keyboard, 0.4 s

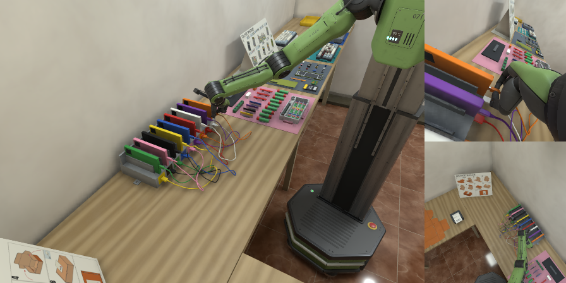R 0 708 1065, -18 98 8, 49 2 87, 0, tips 18 37 106, 19 56 107, 7 45 63, -10 43 56. Base. Camera 789, -2 63 78, 100 2 0

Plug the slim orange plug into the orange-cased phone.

> a2 w2 q1 j1 index 0 -1 -1
